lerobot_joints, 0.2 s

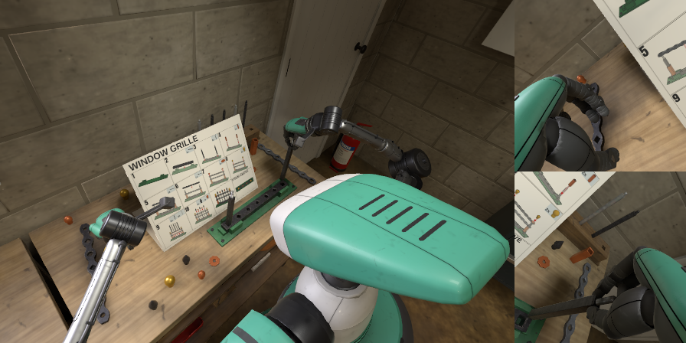R joints 123 87 -79 132 73 -92 39, 450 -340 225, 4 -24 -97, 100 -5 5, 1, tips 15 36 124, 16 59 126, 6 44 63, -9 40 58, -20 37 57. L joints 104 71 -75 123 69 -79 52, 524 233 154, 1 -1 -100, -100 1 -1, 40, tips 15 -20 124, 24 -74 126, 6 -74 126, -10 -40 66, -21 -39 60. Torso joints 156. Base. Camera 98 321 815, 41 -57 -71, -71 -69 15
{"right_j1.pos": 122.9, "right_j2.pos": 87.1, "right_j3.pos": -79.0, "right_j4.pos": 131.9, "right_j5.pos": 73.2, "right_j6.pos": -92.4, "right_j7.pos": 39.3, "right_grip.pos": 1, "right_thumb_x.pos": 14.6, "right_thumb_y.pos": 35.8, "right_thumb_z.pos": 124.1, "right_index_x.pos": 16.4, "right_index_y.pos": 59.1, "right_index_z.pos": 125.7, "right_middle_x.pos": 6.5, "right_middle_y.pos": 44.0, "right_middle_z.pos": 63.5, "right_ring_x.pos": -9.3, "right_ring_y.pos": 39.8, "right_ring_z.pos": 58.4, "right_little_x.pos": -20.0, "right_little_y.pos": 37.4, "right_little_z.pos": 56.9, "left_j1.pos": 104.0, "left_j2.pos": 70.9, "left_j3.pos": -75.0, "left_j4.pos": 122.7, "left_j5.pos": 69.3, "left_j6.pos": -78.7, "left_j7.pos": 51.9, "left_grip.pos": 41, "left_thumb_x.pos": 14.8, "left_thumb_y.pos": -19.5, "left_thumb_z.pos": 124.4, "left_index_x.pos": 23.7, "left_index_y.pos": -73.9, "left_index_z.pos": 125.7, "left_middle_x.pos": 6.4, "left_middle_y.pos": -74.4, "left_middle_z.pos": 125.8, "left_ring_x.pos": -9.7, "left_ring_y.pos": -40.5, "left_ring_z.pos": 66.0, "left_little_x.pos": -21.0, "left_little_y.pos": -38.5, "left_little_z.pos": 59.8, "t1.pos": 156.5, "forward.pos": 0.0, "left.pos": 0.0, "turn_left.pos": 0.0}

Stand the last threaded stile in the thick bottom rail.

{"right_j1.pos": 122.7, "right_j2.pos": 88.5, "right_j3.pos": -78.5, "right_j4.pos": 134.5, "right_j5.pos": 73.9, "right_j6.pos": -92.8, "right_j7.pos": 40.6, "right_grip.pos": 0, "right_thumb_x.pos": 16.7, "right_thumb_y.pos": 53.0, "right_thumb_z.pos": 118.0, "right_index_x.pos": 18.7, "right_index_y.pos": 42.8, "right_index_z.pos": 119.6, "right_middle_x.pos": 6.4, "right_middle_y.pos": 44.0, "right_middle_z.pos": 63.3, "right_ring_x.pos": -9.4, "right_ring_y.pos": 39.9, "right_ring_z.pos": 57.8, "right_little_x.pos": -19.4, "right_little_y.pos": 37.5, "right_little_z.pos": 57.3, "left_j1.pos": 104.0, "left_j2.pos": 70.9, "left_j3.pos": -75.0, "left_j4.pos": 122.7, "left_j5.pos": 69.2, "left_j6.pos": -78.6, "left_j7.pos": 51.9, "left_grip.pos": 41, "left_thumb_x.pos": 14.7, "left_thumb_y.pos": -19.7, "left_thumb_z.pos": 124.4, "left_index_x.pos": 23.7, "left_index_y.pos": -74.4, "left_index_z.pos": 125.7, "left_middle_x.pos": 6.5, "left_middle_y.pos": -74.9, "left_middle_z.pos": 125.9, "left_ring_x.pos": -9.8, "left_ring_y.pos": -40.5, "left_ring_z.pos": 65.5, "left_little_x.pos": -20.6, "left_little_y.pos": -38.0, "left_little_z.pos": 59.7, "t1.pos": 156.6, "forward.pos": 0.1, "left.pos": 0.0, "turn_left.pos": 0.0}
